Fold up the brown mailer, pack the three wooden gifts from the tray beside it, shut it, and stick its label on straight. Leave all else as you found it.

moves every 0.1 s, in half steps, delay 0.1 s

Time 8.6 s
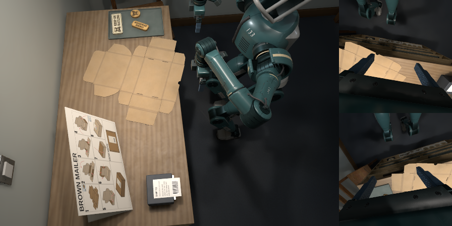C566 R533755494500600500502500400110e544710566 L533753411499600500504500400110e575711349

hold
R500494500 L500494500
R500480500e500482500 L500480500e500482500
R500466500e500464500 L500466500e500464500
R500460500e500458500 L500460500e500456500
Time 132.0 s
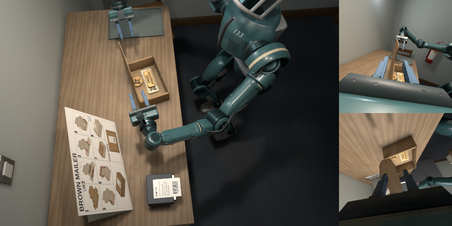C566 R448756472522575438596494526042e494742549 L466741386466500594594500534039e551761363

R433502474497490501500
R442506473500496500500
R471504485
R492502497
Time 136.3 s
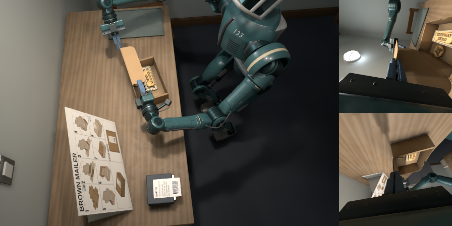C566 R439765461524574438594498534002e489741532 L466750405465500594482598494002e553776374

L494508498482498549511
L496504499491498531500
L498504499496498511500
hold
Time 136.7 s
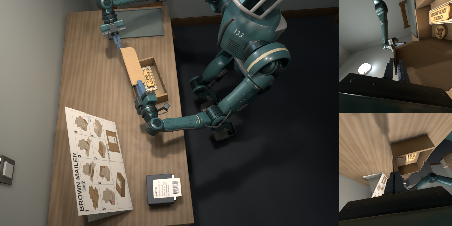C566 R439765461524575438594498534002e489741532 L465751405465499594451586482014e552777375

L501506498499500497512
L505502493505500485500
L511498483510500472517
L520496456511500470500
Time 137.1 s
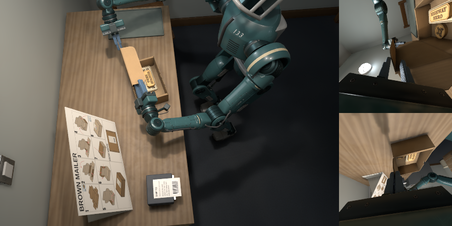C566 R439765461525575438594498534002e489741532 L466751404465500594454587483026e553777375

L528496434507502475500
L528498436491506495500
L521500454475512516500
L512504472467514526500
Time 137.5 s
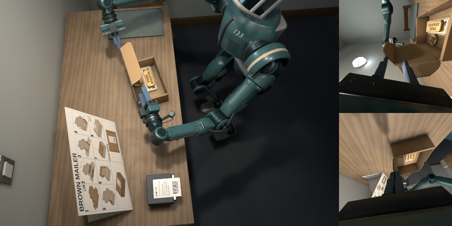C566 R439765461525575438594497534002e489741532 L471750393466503594468593486040e555774368

L508504484466514528500
L506504489466516528500
L503504491466516528500
L503506492466516528500
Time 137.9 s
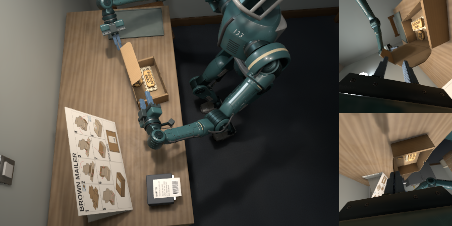C566 R440765461525575438594497534002e489741532 L473751388475520595446579469040e552765365

L502506494466516528500
L502506494465516526500
L501504492465516526500
L497504490466514524500
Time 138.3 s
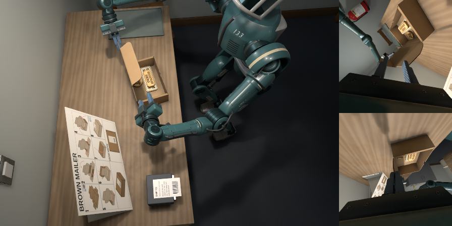C566 R439765461525575438594497534002e489741532 L474752386480540590427555459040e550758363

L493506489464514523500
L489504490463516525500
L485504488463516525500
L483508488463516525500
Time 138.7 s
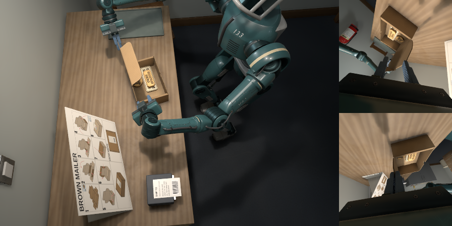C566 R439765461525575438594497534002e489741532 L472753384481559579414529457040e548752362

L481514489466514524492
L480526501476510519500
L481540517485508512492
L484544526492504504492
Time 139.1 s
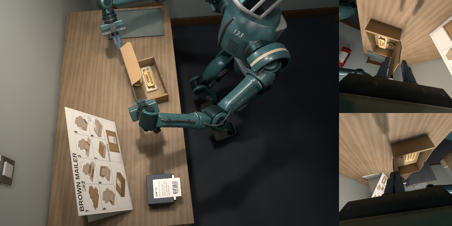C566 R440765461525575438594497534002e489741532 L468757382477573565407503463032e547750362

L488536528497500501492
L495522519500500500492
L498506506500500500492
L500500500500500500493
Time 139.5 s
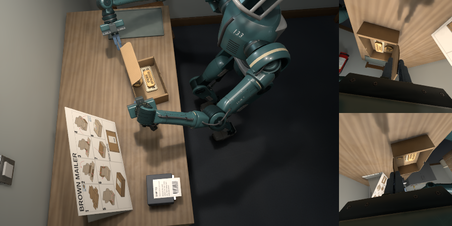C566 R439765461525575438594497534002e489741532 L466764387477575562406500465016e546754365

hold
L502500501500500500497
hold
L500500500500500500497
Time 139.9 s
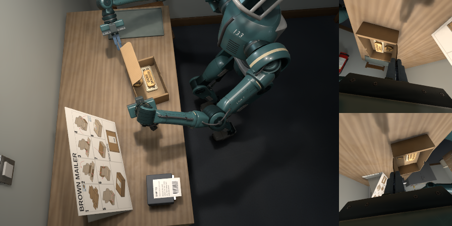C566 R439765461525575438594498535002e489741532 L466764388477575562406500465003e546754365

hold
hold
hold
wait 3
R506498502501518498500 L503500499500484500500e521514484
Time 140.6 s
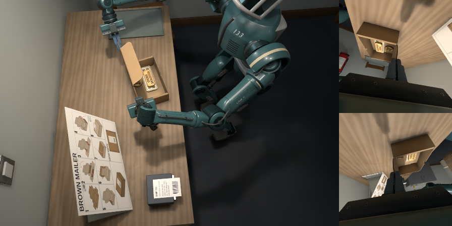C566 R439765461524575438594498535002e489741532 L466764387477575563406501465002e546754365

R511498504503534499500 L508500501500468500500
R518496504503542499500 L513500505499460502500
R518496504501546498500 L514500507499456502500
R518498502501546498500 L515500512499456502500
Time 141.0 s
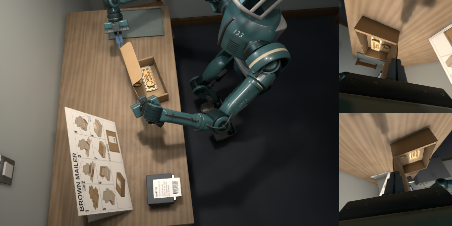C566 R442765461510575435599498514002e492745542 L467764388466575557415501447002e552760361

R519496500501546498500 L515500512499454502500
R520496499501544496500 L512500513500454500500
R518498496501546496500 L512500515500454500500
R517498493501546498500 L509500516499454502500
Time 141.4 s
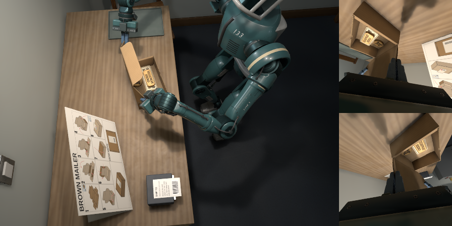C566 R446765461487575436598499479002e496746553 L470764391448574542439501421002e560767358

R517498493501544498500 L509500516499456502500
R518498492501546496500 L507502517499456502500
R517500489499546496500 L505502517500456500500
R517502487499546496500e489488483 L504502518499454502500
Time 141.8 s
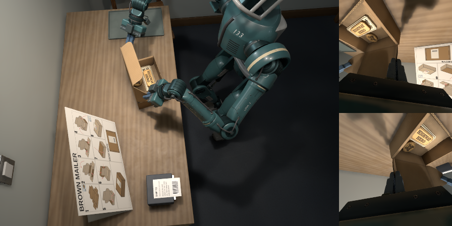C566 R450764460465575445585501447002e497744556 L472764394436574521469501405002e562770359

R516502486499544497500e486492474 L502502518497456501500
R516502486499544497500 L500502517499456502500
R514502486499544497500 L498504516499456502500
R512502483499544497500 L498504518499454504500
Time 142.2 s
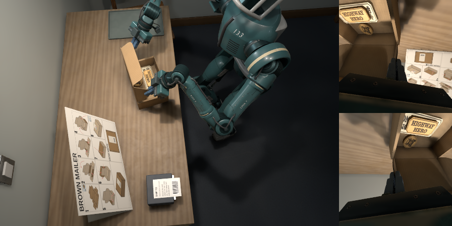C566 R453765457447575460561501421002e494743550 L473764398433574498504500400002e557771365

R512504483496544499500 L498506516498456506500
R517508489493538508500 L503510516497464514500
R521512495489528517500 L510516514494472521500
R525518503486516527500 L519524513490482533500
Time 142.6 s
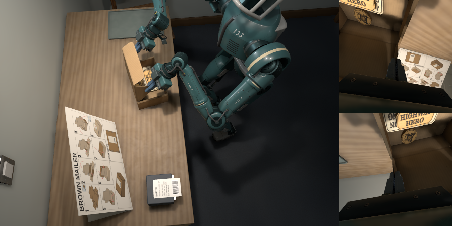C566 R455765454433571478532502405002e491745538 L473764402433570475535500406002e551773372

R525522507484506537500 L522528510486492538500
R524526509483500541500e516536525 L525532507485498541500
R523528508485500541500e515534524 L523536506485500541500
R522530510485498541500 L520536503483502541500
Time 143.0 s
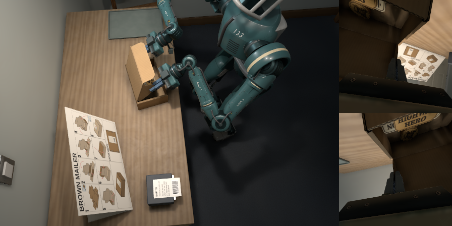C566 R461770455415547476526499404002e493752541 L478769405418545464542503409002e560781371

R517530511487496542500 L518536502480504537500
R513532511491490542500 L515536499476508536500
R510528512495488537500 L512534496476510530523e553502470
R508518507498490523500 L508522496483508517500
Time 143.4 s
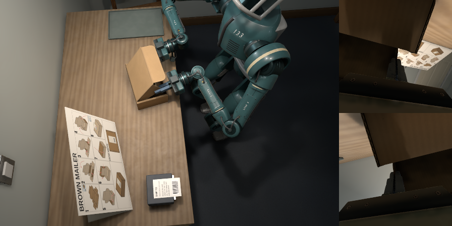C566 R465777457406516469531500405002e497760545 L482776406408513464537503407002e575787366

hold
hold
hold
hold
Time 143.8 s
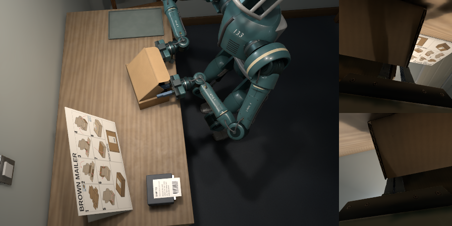C566 R466779458407506465535502406002e499762548 L483779406406503467533499406025e579786363

L506500502
L543496518
L576494536495504496500
L562494552485514488500e511504500
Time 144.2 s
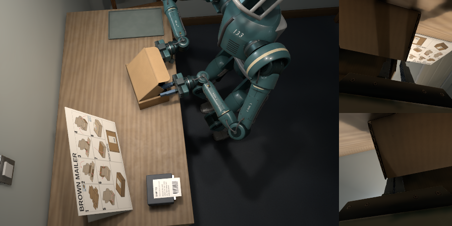C566 R466779458407506465535503406002e499762548 L490779408406504467533498406025e581787363

L529496560475522480500e485492495
L505502557471528479500
L496508552471530481503
L493512544471530481500
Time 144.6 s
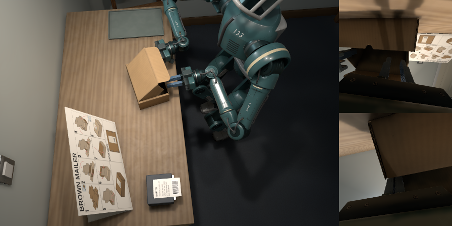C566 R466779458407506465535502406002e499762548 L495778421402512483514477404025e580786363

L492514540471530479500
L493514538472530477500
L493512536472532477500e466460483
L497508533472530477500e461456484
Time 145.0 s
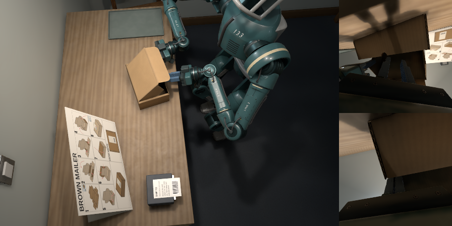C566 R466779458407506465535503406002e499762548 L494782430404529503483454413028e572779359

L502504530470528476505
L510496531471528475500
L514486531473528473506
L520476528473526473500
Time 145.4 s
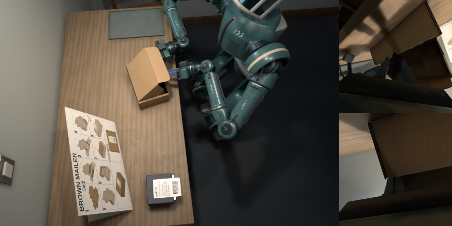C566 R466779458407506465535503406002e499762548 L495780437413548515457443431038e563769358

L522468527471524475505
L523454525468526476500
L518442521469528480504
L497424508474528495500
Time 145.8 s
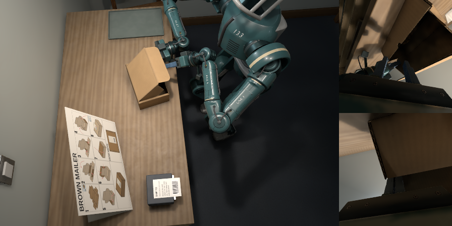C566 R466779458407506465535503406002e499762548 L499772442425564517437439452047e553759360

L473414492480526510503
L451412478485524518500
L435424474490520522500e520458469
L439472476496512516500
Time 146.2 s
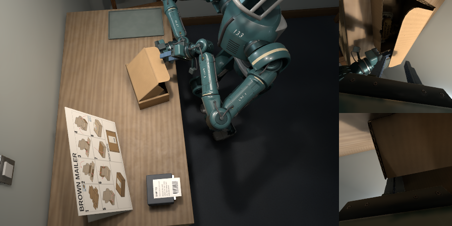C566 R466779458407506465535503406002e499762548 L490752439423560523436427475050e550742357

L447518481499504508509
L464538487
L479532493
R500500500498500499500 L489520496
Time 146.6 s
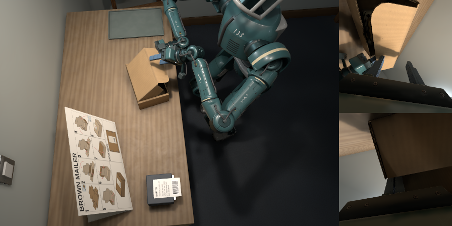C566 R466779458406506465535503406002e499762548 L482756436422557524438425477060e552745355

hold
hold
hold
R500500500498500499519
hold
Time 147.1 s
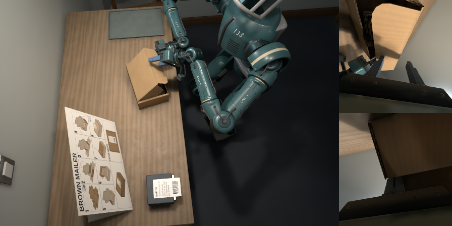C566 R466779458406506466535503406002e499762548 L481758436421557524438425477059e553747355

hold
R500500500
hold
hold
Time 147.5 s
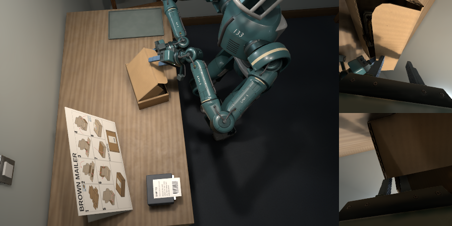C566 R466779458406506466535502406021e499762548 L481758436421557524438425477059e553747355

R519504505501500496500
R554510515503500491500e503508503
R551510540505500485491
R508502573506502483500
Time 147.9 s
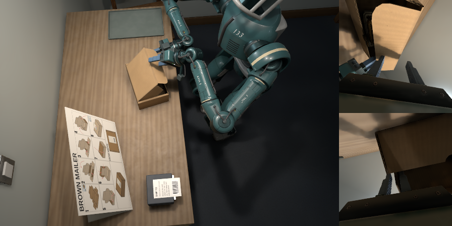C566 R473780460407511465535502406021e500763548 L481758436421557524438425477059e553747355

R466496583508502477500
R442492566512500466495e523420583
R438490537515498459500e509422546
R442490513515500459497
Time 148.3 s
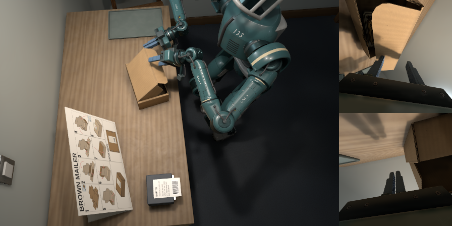C566 R465779476411534468534502406004e505752565 L481758436421557524438425477059e553747355

R450496497513498458500
R454500487508494454500
R457502484504492455500
R461502484501490456500
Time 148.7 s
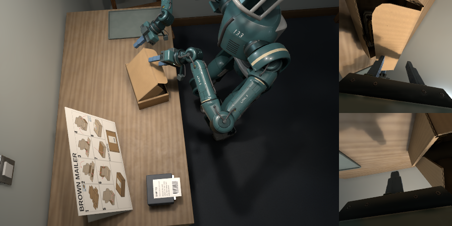C566 R454778475428563470537497407000e503741566 L481758436421557524438425477059e553747355

R463504484497488456500
R464504483495486456500
R464504483492486457500
R464504483492486457500
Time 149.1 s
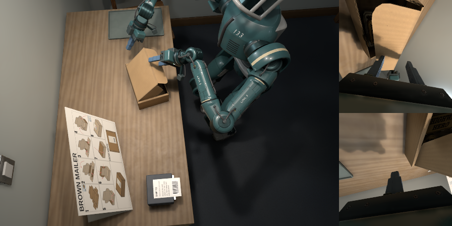C566 R445779472456581463542482411000e499737561 L481758436421557524438425477059e553747355

R464504483494486457500
R463504478495486456500
R469506468497488456500
R477508453498488459500
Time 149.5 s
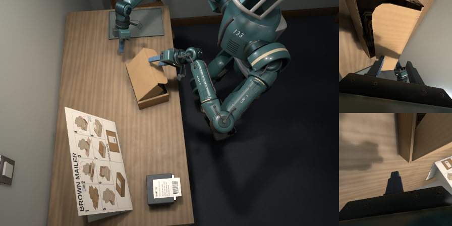C566 R437780466493589455541462417000e491737544 L481758436421557524438425477059e553747355

R485508441498490463500
R496506435499492472500
R501506432500494477500
R510508425500496481500
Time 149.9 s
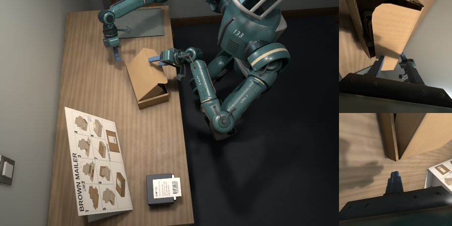C566 R435780454515588455538453420000e488738525 L481758436421557524438425477059e553747355

R523508413
R534506406e507494439
R541506404
R535504421
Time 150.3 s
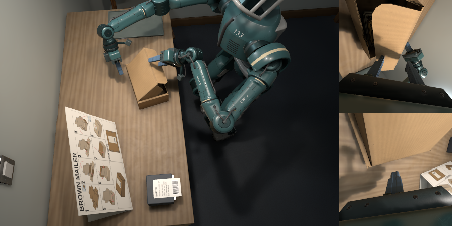C566 R440781434521587455535451421000e489737504 L481758436421557524438425477059e553747355

R516504461
hold
hold
hold
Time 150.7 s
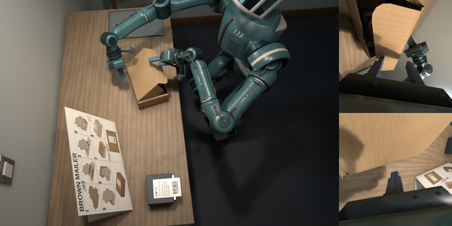C566 R444782426520587455535451420000e491737498 L481758436421557524438425477059e553747355

hold
R505520491
R510542484
R518544485
R524534494500502500500 L498504499500502500503
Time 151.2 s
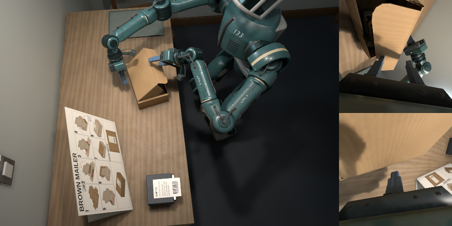C566 R445788424520587455535451421000e491740498 L481758436421557524438425477059e553747355

R525518503 L491514497
R523504506 L483524494500502500493
R515500505 L481528493
L484528492500500500492
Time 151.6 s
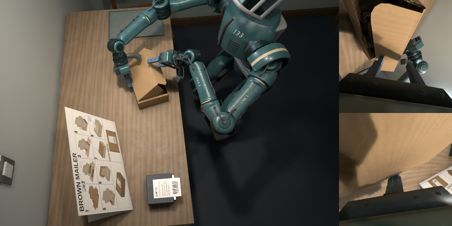C566 R450791424520587455535451420000e490743504 L480760435422557525438425478058e554748355

L491526495498500499492
L494524498497500501492
L500526500500500500492
L506530502500500500496
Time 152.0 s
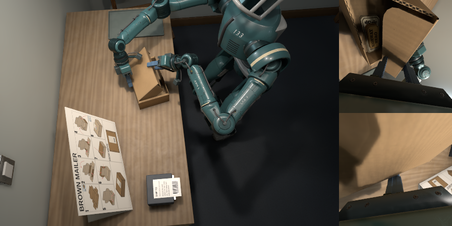C566 R451791425519587455535451420000e490743505 L478765434422557525438424478043e555751355

L508536503
L509536503
L511538504
L513536505501500498493
